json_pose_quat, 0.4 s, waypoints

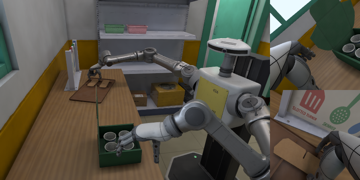R 646 -757 31, 0 0 -100, 85 -52 0, 41, tips 13 12 129, 17 91 132, 7 47 80, -11 44 71. L 672 281 178, 18 -9 -98, -86 46 -21, 104, tips 9 10 133, 25 -112 135, 6 -113 135, -11 -113 131. Base. Camera 863 694 619, -34 -84 -43, -93 36 4
{"right": {"position": [0.646, -0.757, 0.031], "rotation": [0.000, -0.872, -0.489, -0.001], "gripper": 0.041, "thumb": [0.013, 0.012, 0.129], "index": [0.017, 0.091, 0.132], "middle": [0.007, 0.047, 0.080], "ring": [-0.011, 0.044, 0.071]}, "left": {"position": [0.672, 0.281, 0.178], "rotation": [0.055, -0.511, 0.853, -0.088], "gripper": 0.104, "thumb": [0.009, 0.010, 0.133], "index": [0.025, -0.112, 0.135], "middle": [0.006, -0.113, 0.135], "ring": [-0.011, -0.113, 0.131]}, "base": [0.000, 0.000, 0.000]}

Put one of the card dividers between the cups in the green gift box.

{"right": {"position": [0.646, -0.758, 0.020], "rotation": [0.000, -0.873, -0.488, -0.002], "gripper": 0.036, "thumb": [0.013, 0.016, 0.129], "index": [0.017, 0.087, 0.131], "middle": [0.007, 0.047, 0.079], "ring": [-0.011, 0.044, 0.070]}}
